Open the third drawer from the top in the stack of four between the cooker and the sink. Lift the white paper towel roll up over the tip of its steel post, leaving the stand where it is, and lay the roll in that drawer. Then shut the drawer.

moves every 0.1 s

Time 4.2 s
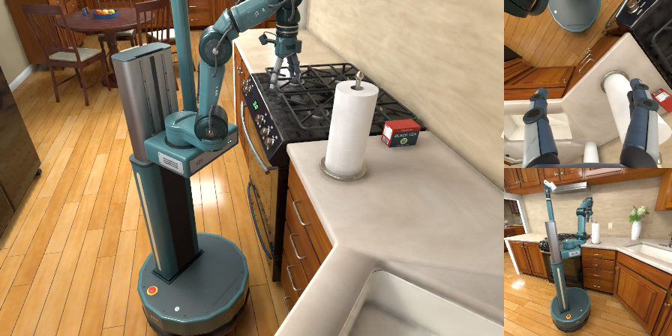C534 R523589497500600500557500582106t500437622i510562623m490562623e475564493

R498500500t500501500i500499500m500499500
R496505497500501500500t500509500i500491500m500491500
R493514493500503500500t500512500i500488500m500488500
R489526488500505500500t500511500i500489500m500489500
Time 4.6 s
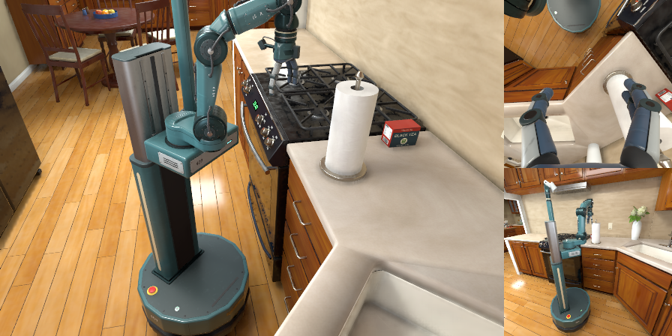C534 R521594495500600500560500580092t500446623i510553624m490553624e472563492

R485537484500508500500t500508499i500490499m500490499
R483542481500509499500t500507499i500489499m500489499
R482544480500509499500t500506500i500489500m500489500e472500485
R482545480500509500500t500506500i500488500m500488500e476500482
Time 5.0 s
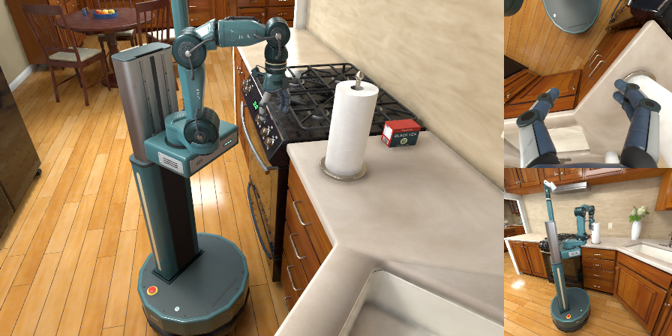C534 R515613486500600500570500571072t500454622i510541623m490541623e459563487

R482545480500509500500t500507500i500488500m500488500e481500486
R483545481500509499500t500508500i500488500m500488500e485500491
R483545481500509499500t500508500i500488500m500488500
R483545481501510500500t500508500i500495500m500495500
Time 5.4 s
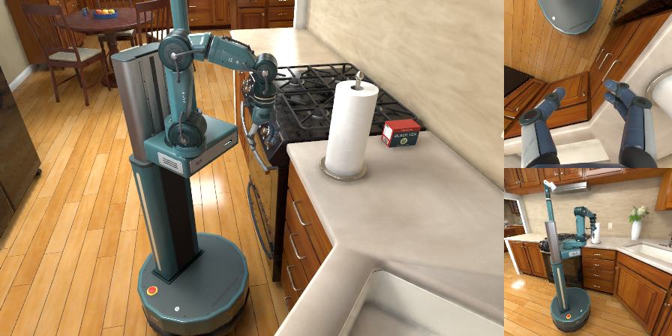C534 R507633478500600500579500561050t500463622i510527623m490527623e452563482

R483545481500510500500t500508500i500495500m500495500
R483546480500509500500t500511500i500496500m500496500
R483546480500509499500t500501500i500498500m500498500
R483545481500509499500t500510498i500490498m500490498
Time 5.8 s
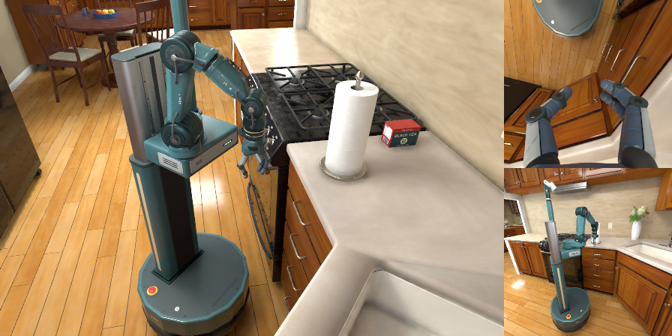C534 R500654469500600500587500549039t500471622i510523623m490523623e454564480

R484544481499509500500t500504500i500499500m500499500
R484544481499509500500t500505500e518511483
R484544481500509499500t500507499i500497499m500497499e518517479
R486537484500507499500t500501500i500501500m500501500e517516482
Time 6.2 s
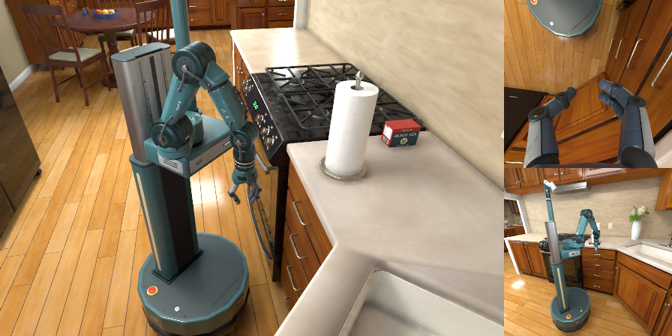C534 R493674461500600501593500536027t500478622i510520622m490520622e463568473

R490526489499505500500
R495515494499503500500t500498501
R498506498
R499500500
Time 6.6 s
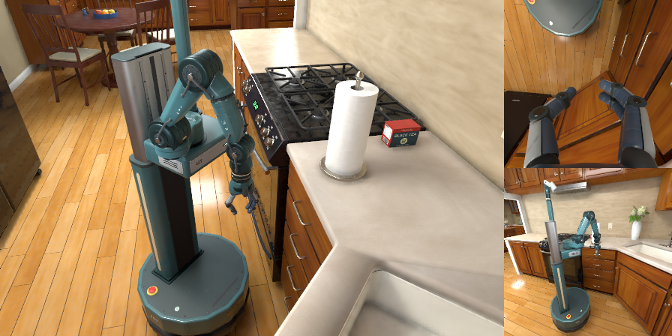C534 R492680458500600500594500533030t500477622i510521623m490521623e467572469

hold
hold
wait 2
R499503500e499503500
R499508500e499509500
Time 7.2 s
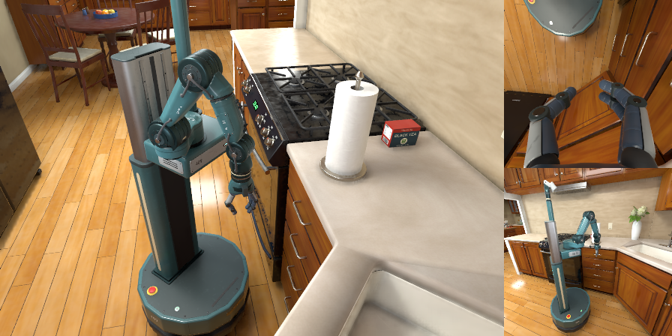C534 R492680458500600500594500533030t500477622i510521623m490521623e467573469

R500513501e499513501
R500517501e499517501
R500522500e501521499
R499525500e504522498
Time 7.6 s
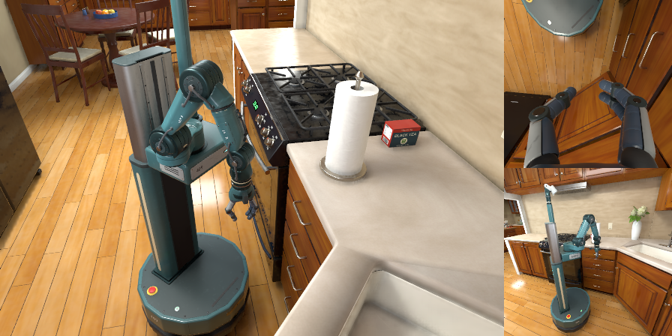C534 R492686458500600500594500533030t500477622i510521623m490521623e467580469

R499524500e503522498
R500518500e500518500
R499518501e500518500
R500517501e500517500
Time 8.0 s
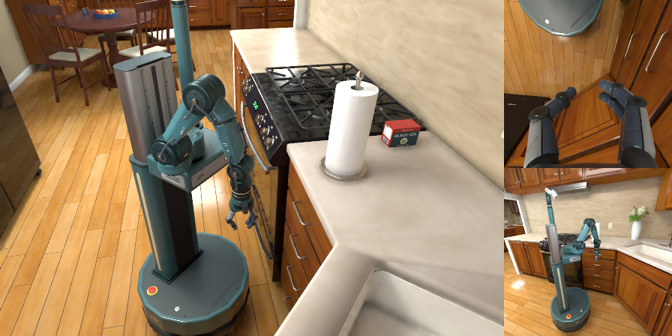C534 R492698458500600500594500533030t500477622i510521623m490521623e468589468

R500514500e500514500
R500513500e499514501
R499517501e499518501
R499521501e500521500
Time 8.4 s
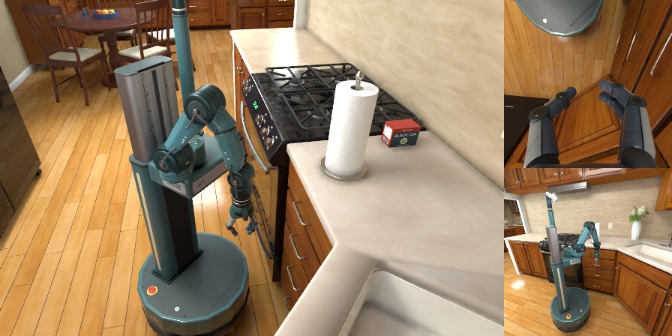C534 R492705458500600500594500533030t500477622i510521623m490521623e468596468

R499520500e500520500
R500519500e499520500
R500518500e500519500
R499519500e500519500
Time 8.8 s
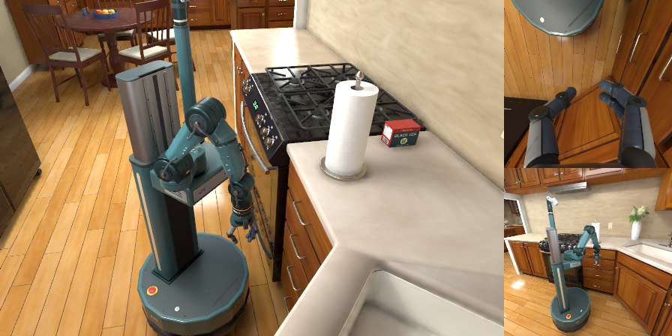C534 R492713458500600500594500533030t500477622i510521623m490521623e468605468

R500521501e500521500
R500518501e500518500
R499515500e500515500
R499516500e499516500
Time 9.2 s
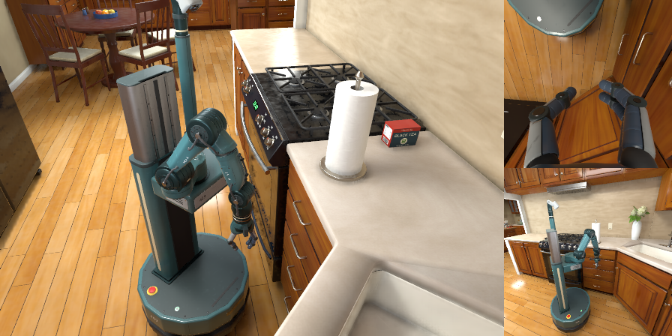C534 R492722458500600500594500533030t500477622i510521623m490521623e468613468

R500516500e499517500
R499515500e500515500
R499516501e499516501
R500515501e497517502
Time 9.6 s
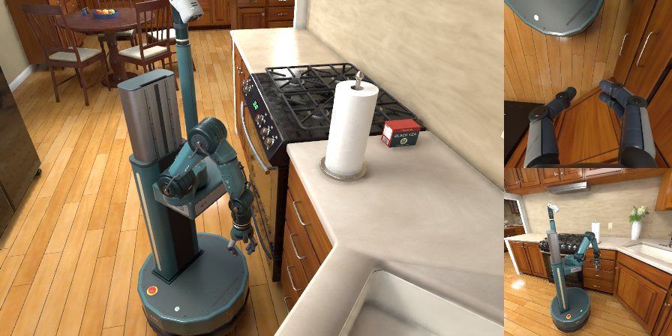C534 R491729458500600500594500533030t500477622i510521623m490521623e468621468

R500510500e495513502
R500505500
hold
hold
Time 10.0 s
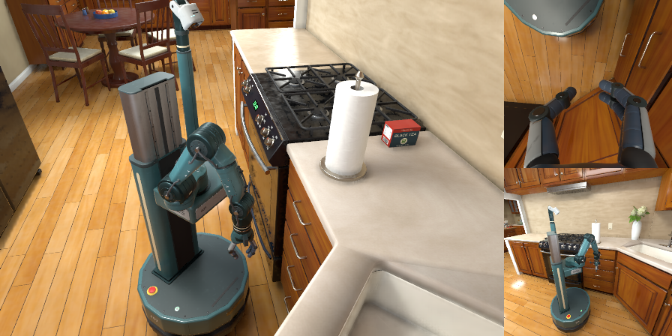C534 R492732458500600500594500533030t500477622i510521623m490521623e467624469

hold
R497511499500502500500
R494524497500504499500
R491537496500505499500
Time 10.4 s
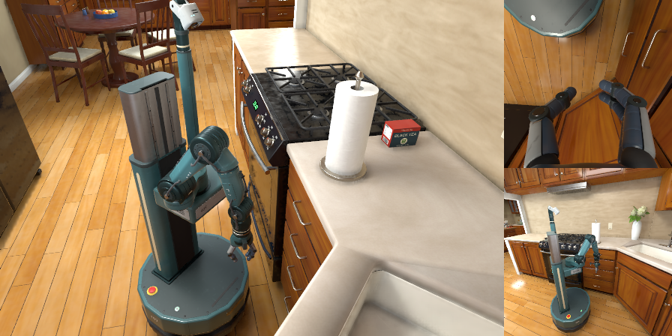C534 R491737457500600500595500530030t500477622i510521623m490521623e470627467

R489546495500507499500
R492551496499507498500
R496551498497507495500
R506543504495505489500
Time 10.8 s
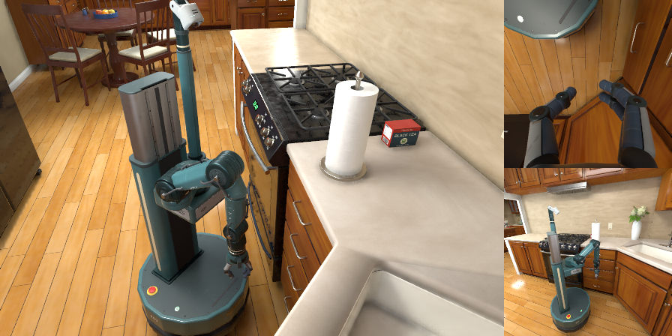C534 R488759456503600498598497520031t500477622i510521623m490521623e481645459

R516532509494503484500
R521522512495501481500
R523515513496500480500
R524512513498500480500
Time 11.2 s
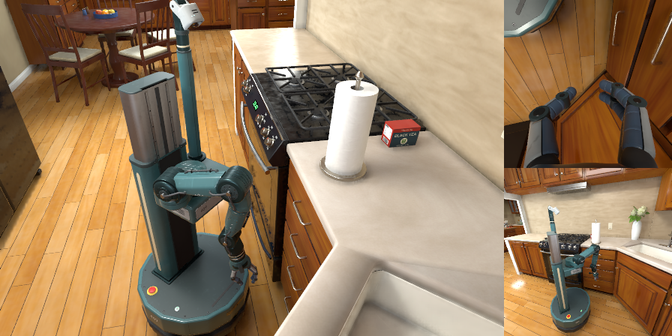C534 R496770460529595491595473518031t500477622i510521623m490521623e487659463

R524511513500499480500
R523511513501498480500
R523511512503498481500
R523512511504498481500
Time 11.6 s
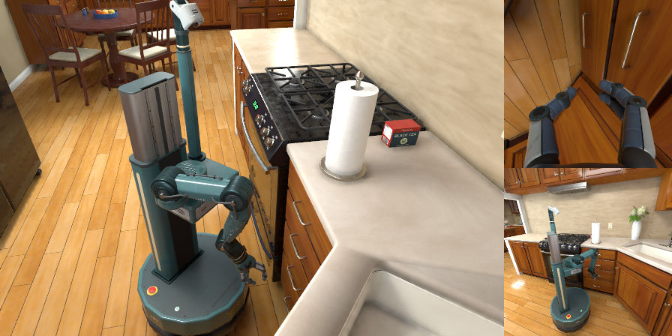C534 R507775465554584493583448519031t500477622i510521623m490521623e489672466

R523512511505497481500
R522511511507497482500
R522511510509497482500
R522511510509496483500
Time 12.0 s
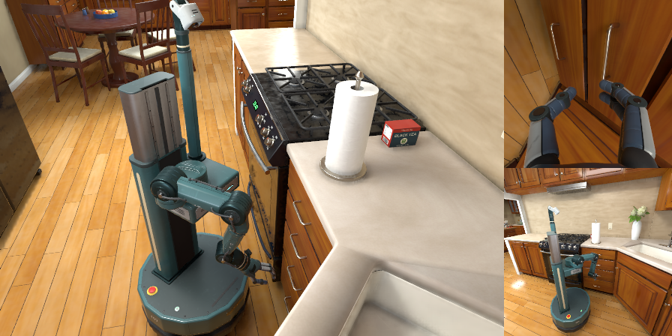C534 R517780470575566503565426515031t500477622i510521623m490521623e486687465

R520510509509495485500
R516507507508496489500e487524497
R511504505506497492500
R505501503
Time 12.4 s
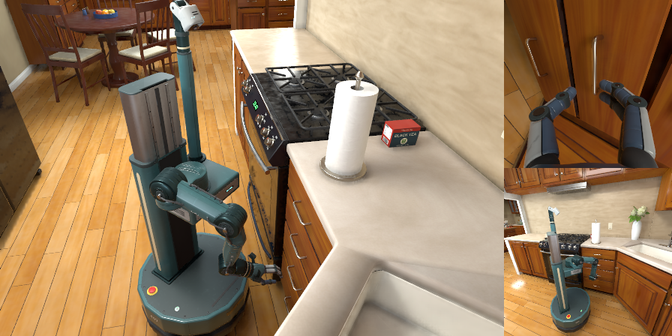C534 R525784474585551514550414509031t500477622i510521623m490521623e482698464

R502500501
R501500500501500499500
hold
R500500500500500500500
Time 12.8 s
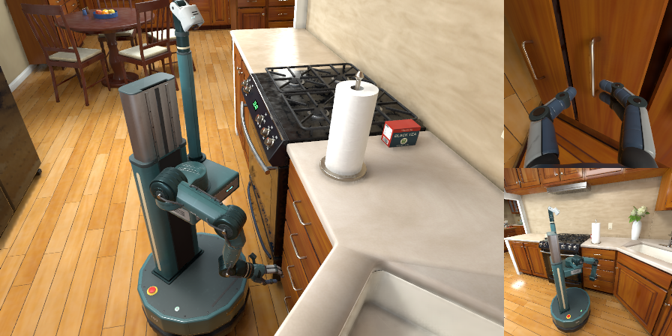C534 R525784474586549515549413508031t500477622i510521623m490521623e482699464

R501500500t500503500i500497501m500497501
R508503502t500509498i500494499m500494499
R517506504t500503500i500498500m500498500
R522509506t500511497i500492498m500492498
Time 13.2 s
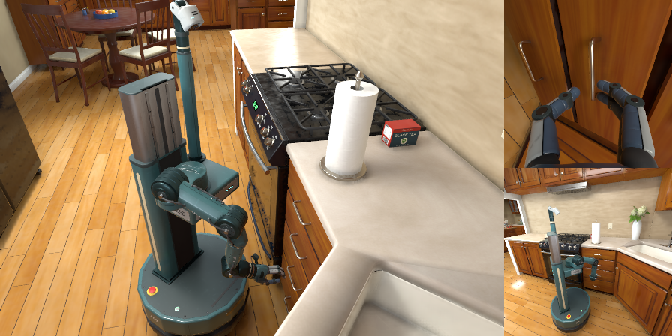C534 R529785475586550515549413508021t500482622i510518623m490518623e484700465

R524510506499501501500t500498501i500501501m500501501
R523509505
R519506505
R510503503i500502500m500502500
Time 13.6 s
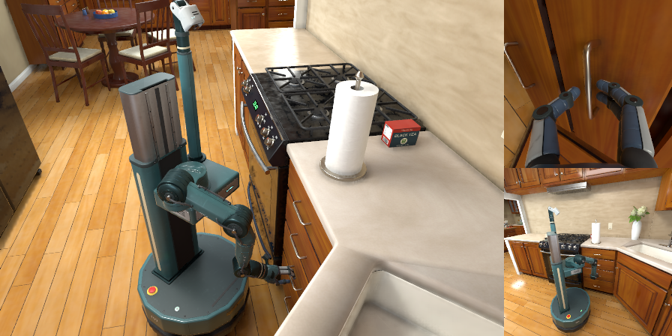C534 R539789477585550514550414508023t500481622i510518623m490518623e488703470

R503501501t500499500
hold
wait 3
Rt500505500i500495500m500495500
hold
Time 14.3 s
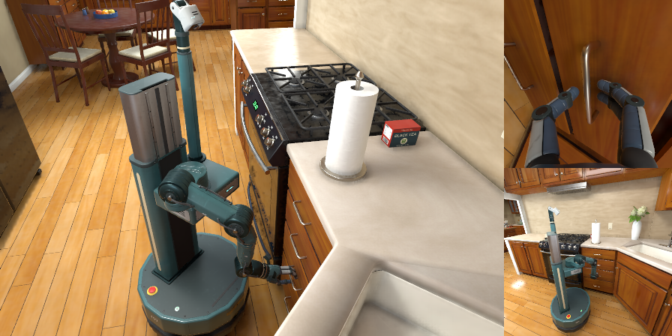C534 R540790477585551514550414509024t500481622i510519623m490519623e488704470

Rt500505500i500495500m500495500
Rt500505500i500495500m500495500
Rt500505500i500495500m500495500
Rt500505500i500495500m500495500
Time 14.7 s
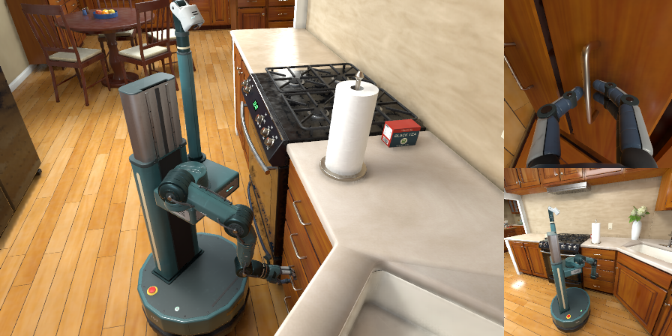C534 R540790477585551514550414509010t500488622i510512623m490512623e488704470

Rt500505500i500495500m500495500
Rt500505500i500495500m500495500
Rt500505500i500495500m500495500
Rt500501500i500495500m500495500
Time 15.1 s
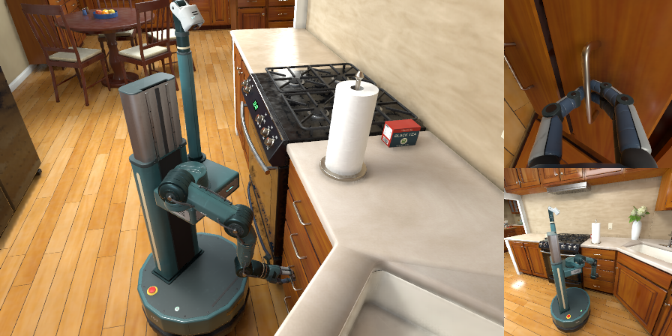C534 R540790477585551514550414509000t500492623i510507623m490507623e488704470

R495499499t500504498i500498499m500498499
R486499498t500508495i500495497m500495497
R473499496t500514493i500492495m500491495
R460499494t500513493i500490494m500490494
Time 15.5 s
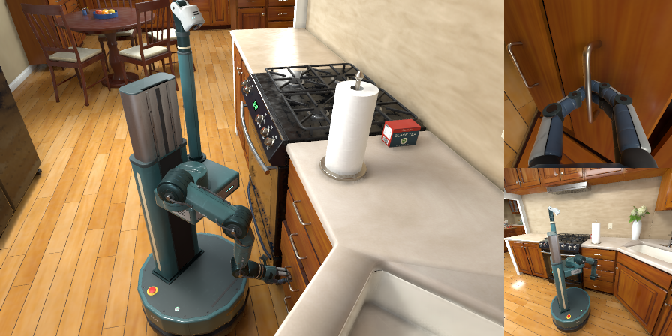C534 R535790477585551514550414509000t500494622i510505623m490506623e486704469

R454499493i500490495m500490495
R452498493t500512494i500491496
R451498493
R451499494500500499500e463504480
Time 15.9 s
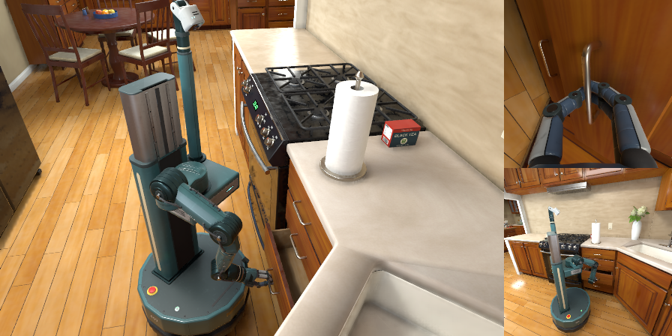C534 R515790473585551513550414509000t500494622i510504622m490505622e476705461

R452499494
R451498494
R451498494
R451499495
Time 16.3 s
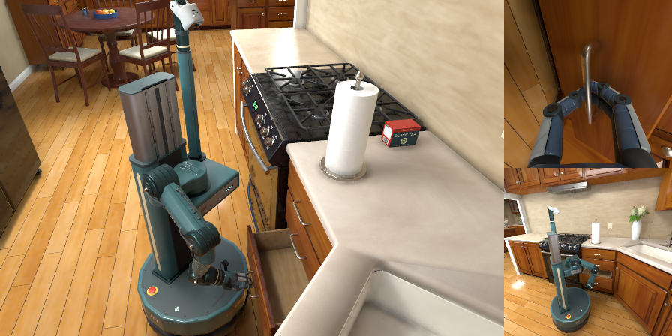C534 R495790470586550513549413508000t500494622i510504622m490504622e457706451

R452499495501500500500e441503477
R453499495e439500478
R459498496e443500484
R469498498e455500490
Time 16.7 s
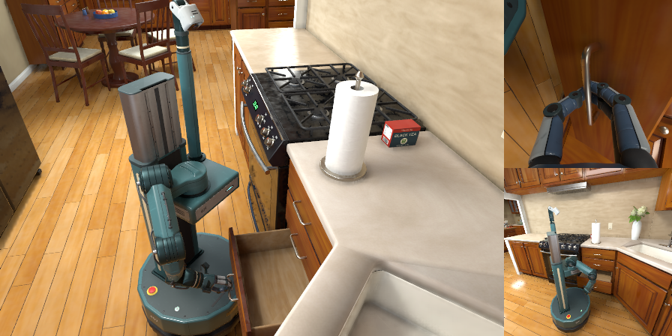C534 R476790467586550513549413508000t500495622i510503622m490503622e432707443

R481498500
R491498501t500513493i500495497m500493497
hold
hold
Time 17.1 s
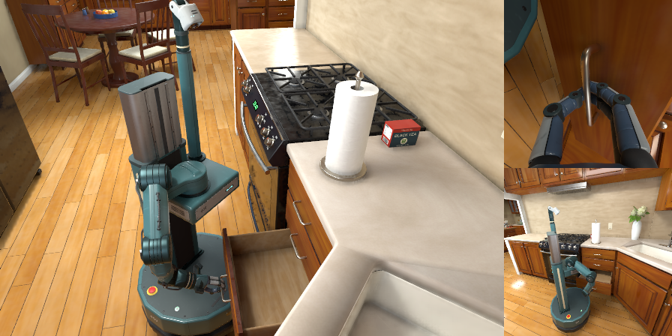C534 R471790466586550513549413508000t500495622i510502621m490503622e425707442

Rt500510495i500496498m500495498
R498497502t500503498i500499499m500499499
R497497501500499500500t500499500i500501500m500501500e494499494
R497497501t500498500i500502500m500502500
R496497501t500498500i500503500m500503500
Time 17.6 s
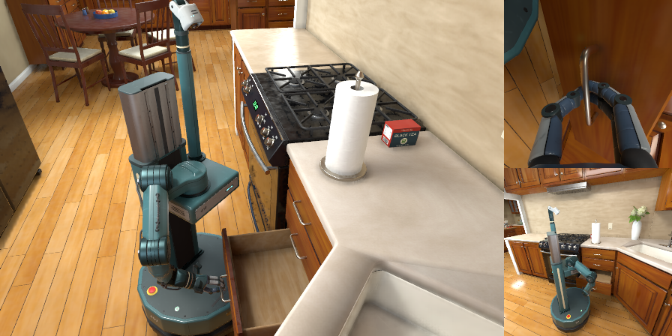C534 R470789466586550514549413508000t500491623i510505622m490505622e424707440

R493496500t500498499i500504500m500504500
R483490498t500489499i500514500m500514500
R475483495t500480498i500524499m500524499e463482493
R477469490497498501500t500473498i500530499m500530499e465469484
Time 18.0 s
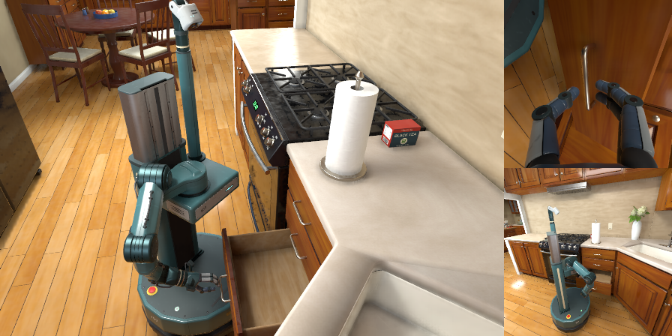C534 R462784465586550514549413509031t500476622i510521622m490521623e414703439

R485457486494496502500t500473500i500529501m500529500e479455481
R494451484492495502500t500475500i500527500m500527500
R502448484491494501500t500474501i500526501m500526501
R507447485491494501500t500483501i500520500m500520500
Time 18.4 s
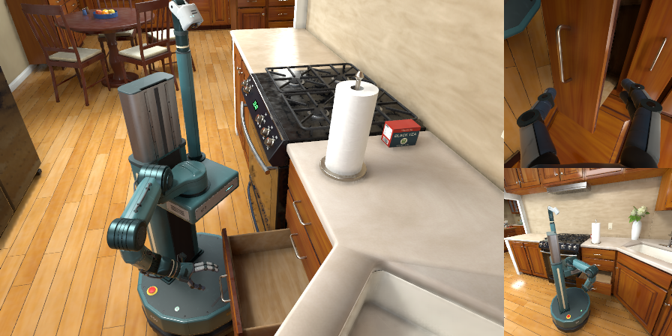C534 R460762458583554513551417523097t500444623i510555624m490556624e410680432

R510447486491493500500
R515449489491492498500t500495499
R522450493490492496500
R529453497490492494500
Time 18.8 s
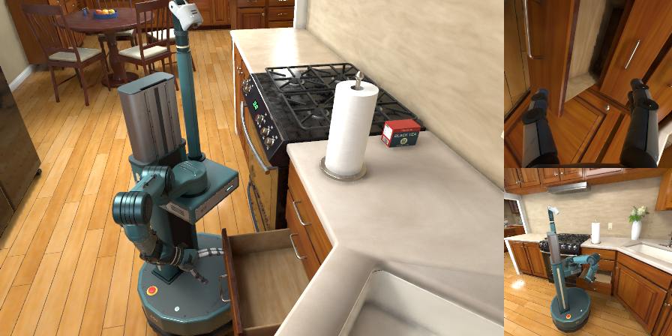C534 R467740453583554514545420540106t500437622i510563623m490563623e419655433

R535457500490492493500e535462517
R538460502490492492500e535467523
R539460505490492491500
R539461505490492490500
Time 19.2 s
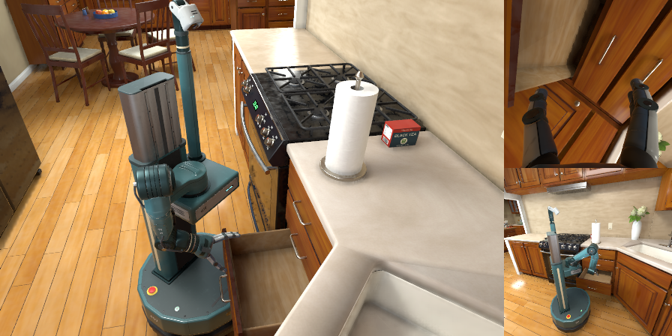C534 R483722455586547517531423557106t500436622i510563623m490563623e433640441

R539461505490492490500e518475536
R538460506490492490500e509478543
R536458508490493490500e505478538
R533457507489494490500e502480532
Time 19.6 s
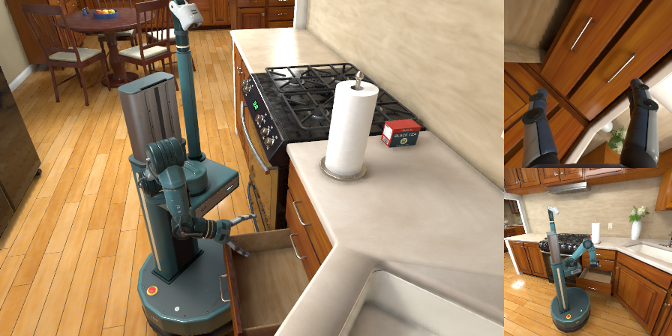C534 R499704457590538521513430571106t500436622i510563623m490563623e439629457

R531456508489494490500e499481529
R529455510489493489500e496485526
R526454511488493489500e494485524
R522452512488494489500
